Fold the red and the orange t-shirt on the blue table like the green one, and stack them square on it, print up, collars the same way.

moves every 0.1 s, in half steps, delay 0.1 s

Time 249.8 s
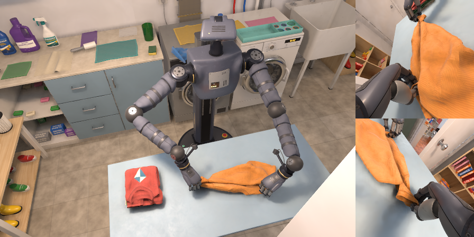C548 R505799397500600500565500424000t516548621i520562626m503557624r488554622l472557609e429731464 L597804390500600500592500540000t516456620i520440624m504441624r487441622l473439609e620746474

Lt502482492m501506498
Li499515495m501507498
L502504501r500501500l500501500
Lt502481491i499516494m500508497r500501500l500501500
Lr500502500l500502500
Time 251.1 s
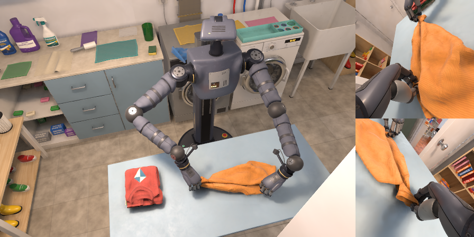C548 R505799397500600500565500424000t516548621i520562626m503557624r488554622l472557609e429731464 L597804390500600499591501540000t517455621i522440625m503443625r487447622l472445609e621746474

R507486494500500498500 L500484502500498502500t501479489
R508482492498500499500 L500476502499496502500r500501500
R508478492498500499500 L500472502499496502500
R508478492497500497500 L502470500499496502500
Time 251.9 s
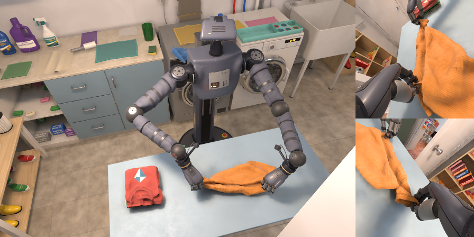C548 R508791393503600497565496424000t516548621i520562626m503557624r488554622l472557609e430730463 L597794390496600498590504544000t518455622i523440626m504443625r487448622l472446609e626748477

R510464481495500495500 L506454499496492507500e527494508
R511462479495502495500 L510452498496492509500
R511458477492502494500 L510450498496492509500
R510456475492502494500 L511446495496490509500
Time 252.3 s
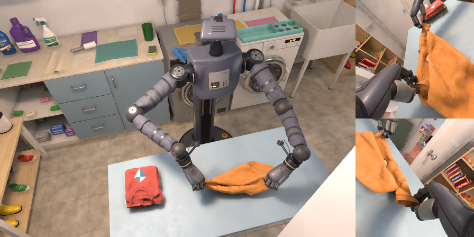C548 R510782388507599492564489424000t516548621i520562626m503557624r488554622l472557609e431728462 L599783389490599495586511549000t518455622i523440626m504443625r487448622l472446609e632746479

R510456475492502494500 L511446495494490510500
R512454474492502492500 L513444495494490510500
R512454474492500492500 L513446495494490508500
R512454474490500494500 L513444495494490508500
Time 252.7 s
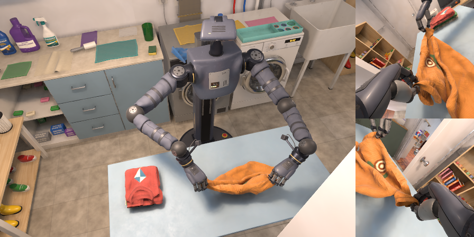C548 R513774383511598487563482424000t516548621i520562626m503557624r488554622l472557609e432727461 L601773388485598490582518554000t518455621i523440626m504443625r487448622l472446609e635745480

R512452472490502494500 L511444495494490510500
R510452475492502494500e508486490 L511444493494490510500
R509454477492502494500e506486492 L513446493494490508500
R511456477492502494500e508492492 L511450493493492506500
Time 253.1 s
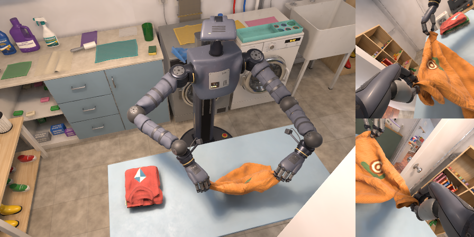C548 R515763377516597480561475425000t516548621i520562626m503557624r488554622l472557609e434725459 L603761386479597484576526560000t517455621i523440626m504443625r487448622l472446609e638743481

R511458479492502494500e508494492 L511452493493492506500
R510458481492500494500e506488492 L509454494496492507500
R507458480495500495500e508490492 L509452494496492507500
R507458480495502495500 L509454494495494505500
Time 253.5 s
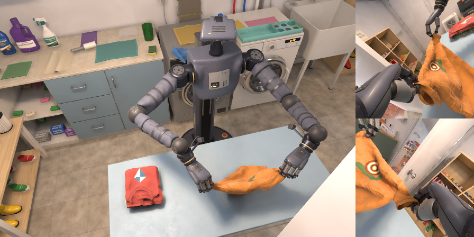C548 R518754372520595475559468426000t516548621i520562626m503557624r488554622l472557609e435723457 L605750385476595479571532563000t517455621i523440626m504443625r487448622l472446609e640741481

R510460481495502495500 L511456493495494505500
R510460483493500496500 L511456493495492505500
R510460483493500496500 L508456492495492505500
R508458482495502495500 L508456492495494503500
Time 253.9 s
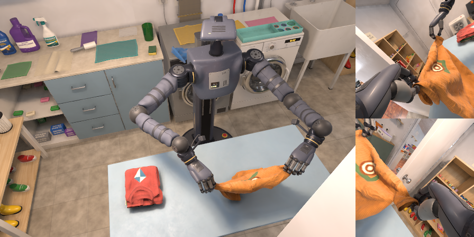C548 R520745368523593471558463427000t516548621i520562626m503557624r488554622l472557609e438722455 L607740383473593474566537565000t517455621i523440626m504443625r487448622l472446609e641737481

R508460482495502495500 L508456492495494503500
R508460483495500495500 L508456490495492505500
R508460483495500497500 L508458490495492505500
R510460483495502497500 L510456491495494503500
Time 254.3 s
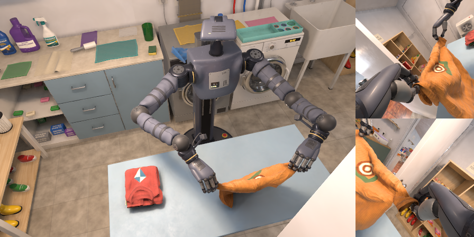C548 R521737364526591467556458428000t516548621i520562626m503557624r488554622l472557609e441720452 L609731381472591469561542567000t517455621i523440626m504443625r487448622l472446609e641734480

R508460483495502495500 L510458491495494503500
R508458483493502496500 L510458489495494503500
R508460483 L508458490495494503500
R506460484495500497500e512480491 L508458490495494505500
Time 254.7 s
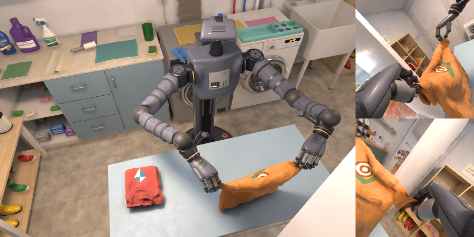C548 R524728360528589463554454430000t516548621i520562626m503557624r488554622l472557609e444718450 L611722378471589464557546568000t517455621i523440626m504443625r487448622l472446609e641729478

R506460484495500495500 L507460488495494505500
R507460486495502495500 L507460488495494503500
R509460485495502497500 L507458488494494501500
R507460486495500497500 L509460487495494503500
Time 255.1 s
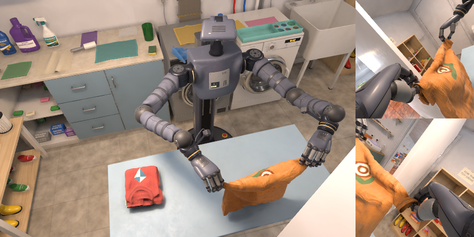C548 R525718356531586460552449431000t516548621i520562626m503557624r488554622l472557609e448714447 L613712375469586459552551569000t517454621i523440626m504443625r487448622l472446609e640723477

R507466488495500497500 L508468490497494503500
R502482493 L505484495
L502494500
hold
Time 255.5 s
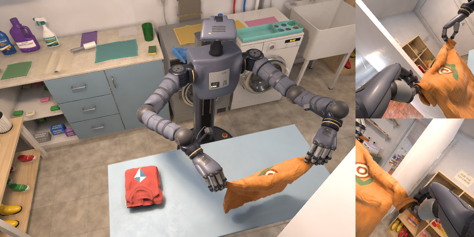C548 R527712353532585458551447432000t516548621i520562626m503557624r488554622l472557609e450713446 L614706373470585457549553569000t517454621i523440626m504443625r487448622l472446609e639720476

hold
hold
hold
hold
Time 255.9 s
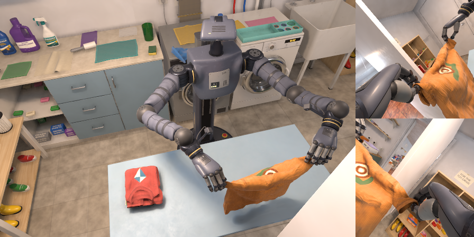C548 R526712353532585457551447432000t516548621i520562626m503557624r488554622l472557609e450713446 L614706373470585457549553569000t517454621i523440626m504443625r487448622l472446609e639720476

hold
hold
hold
hold
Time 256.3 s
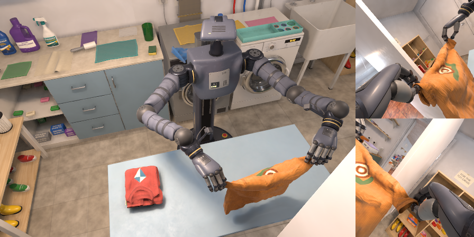C548 R526713353532585457551447432000t516548621i520562626m503557624r488554622l472557609e450713446 L614706373470585457549553569000t517454621i523440626m504443625r487448622l472446609e639720476

hold
hold
hold
hold
hold
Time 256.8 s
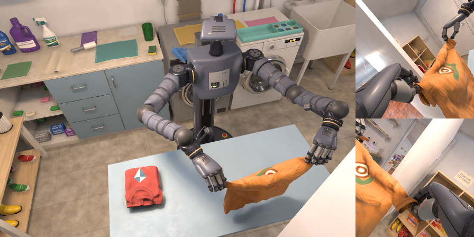C548 R526713353532585457551447432000t516548621i520562626m503557624r488554622l472557609e450713446 L614706373470585457549553569000t517454621i523440626m504443625r487448622l472446609e639720476

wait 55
R500510502 L499512502
R499522504 L499524504e512516505
R500526506502500501500 L500528506502500500500
R500524508 L498526509
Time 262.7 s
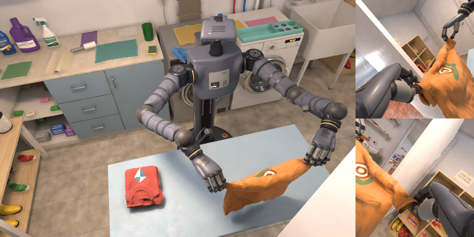C548 R526716354531585458551447432000t516548621i520562626m503557624r488554622l472557609e449714447 L614710374470585457549553570000t517454621i523440626m504443625r487448622l472446609e640722477

R499522511 L496526509
R497524511502500501500 L499524511502500500500
R495522514 L498522515
R496520517 L497522519501500498500
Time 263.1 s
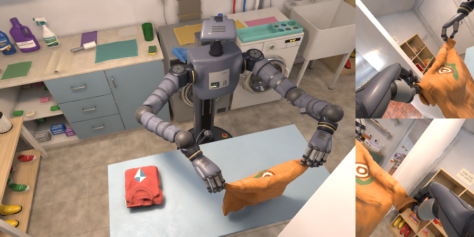C548 R526721356531586459551449431000t516548621i520562626m503557624r488554622l472557609e447716448 L614715376470586458549552570000t517454621i523440626m504443625r487448622l472446609e642727478

R496518524502500501500 L496522524501500498500
R493520529 L495520528503500497500
R493520531502500501500 L493522531
R493522531503500503500 L491524531504502499500
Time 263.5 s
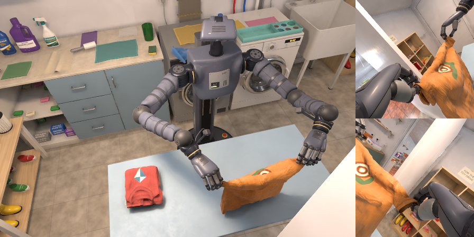C548 R525725361530587460552450430000t516548621i520562626m503557624r488554622l472557609e443718450 L613720381472587459550550571000t517454621i523440626m504443625r487448622l472446609e645732482

R493524531503500503500 L491528531504502499500
R493528531505500503500e476500519 L493530531503500497500
R494532533 L493534531503500497500
R494532534505500503500 L492536533505500497500
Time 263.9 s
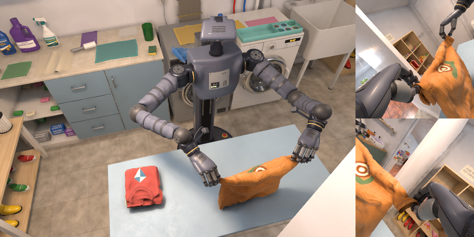C548 R523731368528588462553453429000t516548621i520562626m503557624r488554622l472557609e439719454 L611726388473588461551547572000t517454621i523440626m504443625r487448622l472446609e649738486

R492538535505500503500 L492538535505500497500
R492538535505500503500 L492540535505500497500
R492540535505500505500 L492544535505500497500
R493538537505498505500 L490544535505502497500
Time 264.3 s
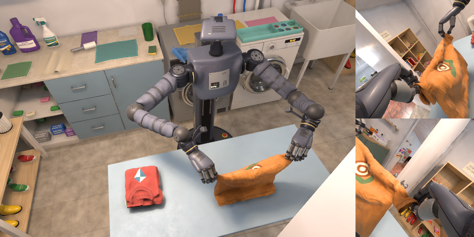C548 R522739375526590465554457428000t516548621i520562626m503557624r488554622l472557609e434721458 L609735395475590464552543574000t517454621i523440626m504443625r487448622l472446609e652745492

R493540537505500503500 L491544537505502497500
R493542537505500503500 L491544537505500497500
R490542535507500504500 L493544537507500496500
R492538535507500504500 L490542535507500496500e514516531
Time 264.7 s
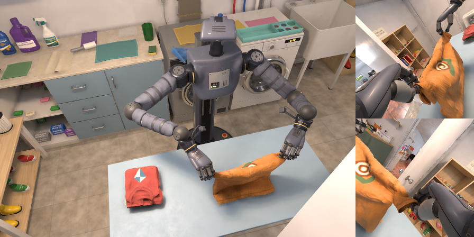C548 R520748383523592469555461426000t516548621i520562626m503557624r488554622l472557609e430723462 L607745403478592468553539575000t517455621i523440626m504443625r487448622l472446609e655750499

R493538537505500505500 L490542535505500497500e514514531
R493538537505500505500 L491540537505500497500
R491538537505500505500 L493540537507500496500
R493536537505500503500 L491540537507500496500
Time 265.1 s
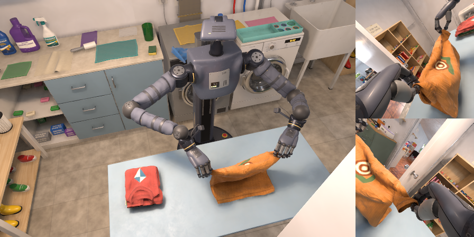C548 R518758392520594473556467424000t516548621i520562626m503557624r488554622l472557609e426724466 L605755412481594473554533577000t517455621i523440626m504443625r487448622l472446609e658755507

R491536537507500504500 L491540537507500496500
R491536539507500504500 L491538537505500497500
R493536539507500504500 L493538537505500495500
R493536539507498504500 L491538537507500494500
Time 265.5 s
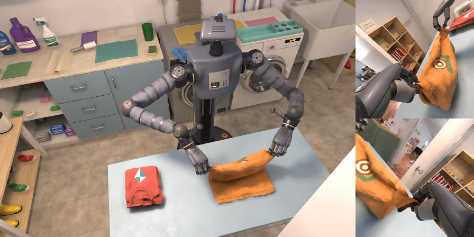C548 R516765400517596477557471423000t516548621i520562626m503557624r488554622l472557609e424725469 L604763419483596476555529578000t517455621i523440626m504443625r487448622l472446609e660757511

R491536539507498504500 L491538537507502496500
R491536539505500505500 L491540537507502496500
R491534539505500505500 L489538538507500496500
R493534539507500504500 L491536537507500494500
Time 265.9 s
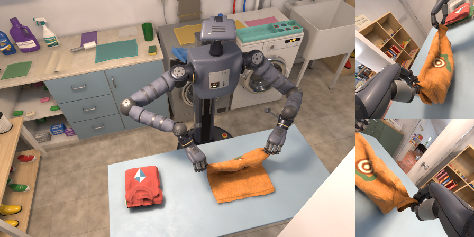C548 R514774409514597482559477422000t516548621i520562626m503557624r488554622l472557609e421726473 L601772429487597482556523579000t517455621i523440626m504443625r487448622l472446609e661760519

R491534537507500504500 L491536537507500494500
R493532537507500504500 L491536537507500496500
R493532537506500507500 L491534537507500496500
R493530537505500505500 L491532537507500496500
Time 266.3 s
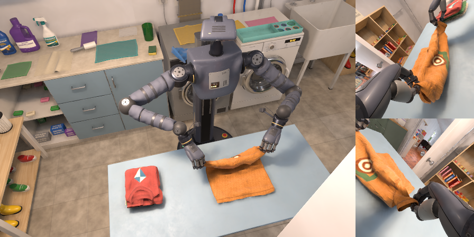C548 R512780417511598486559483421000t516548621i520562626m503557624r488554622l472557609e420726475 L600779436490599486557517580000t517455621i523440626m504443625r487448622l472446609e662761523

R492530535505500505500 L491532537505500497500
R492528533507500504500 L492530535505500497500
R493526531507500504500 L492528535505500495500
R495526530505500503500 L490528535505500497500
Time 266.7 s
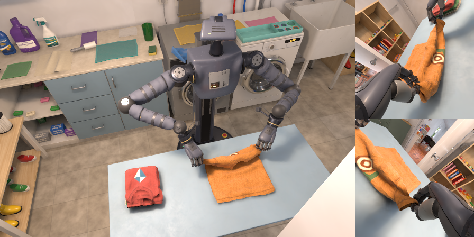C548 R510786424507599491559488420000t516548621i520562626m503557624r488554622l472557609e419727478 L598786444493599490557512581000t517455621i523440626m504443625r487448622l472446609e663763528

R495526530505500503500 L492528535505500497500
R493524531505500503500 L492526533505500497500
R493524529505500503500 L492524533505500497500
R495524528503500503500 L492524533505500497500
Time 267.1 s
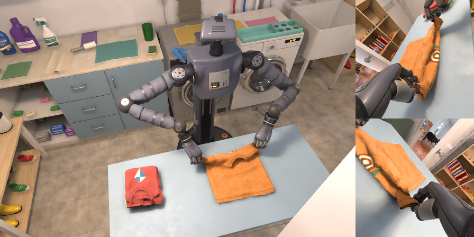C548 R509792431505600494560492420000t516548621i520562626m503557624r488554622l472557609e418728479 L596792452495600494558508581000t517455621i523440626m504443625r487448622l472446609e663764532

R495522528505500505500 L492522533505500497500
R494520526 L492522533505500497500
R494520526505500503500 L492522533503500497500
R494520526505500503500e500496500 L492522533503500497500
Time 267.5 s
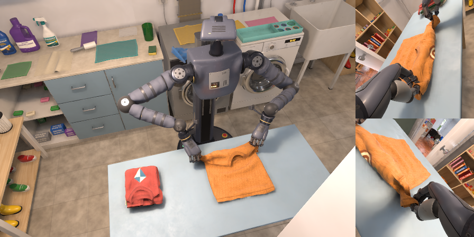C548 R508797437502600497560496420000t516548621i520562626m503557624r488554622l472557609e417728481 L595797459498600497557503582000t517455621i523440626m504443625r487448622l472446609e663765536

R496520524505500503500 L494520533503500497500
R497516521503500503500 L493518531503500497500
R498510515 L496510517
L498502507502500500500
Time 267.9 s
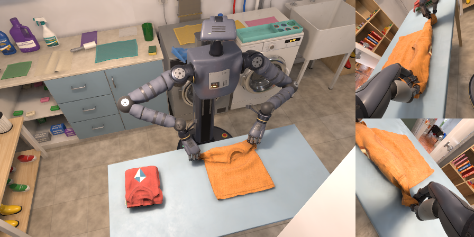C548 R507801442500600500560500420000t516548621i520562626m503557624r488554622l472557609e417728481 L593801466500600500558500582000t517455621i523440626m504444625r487448622l472446609e663765541

L500500500
hold
R500500500
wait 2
R494502500 L494502500
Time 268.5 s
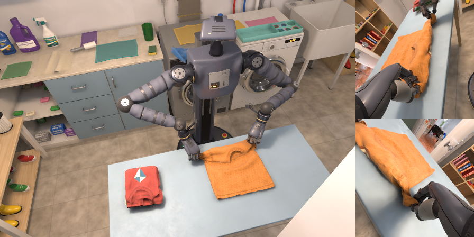C548 R507801442500600500560500420000t516548621i520562626m503557624r488554622l472557609e417728481 L593801466500600500557500582000t517455621i523440626m504444625r487448622l472446609e663765541

R485502500 L489502499
R483502498 L487502499
R483502498 L487500499
R485502500 L487500499
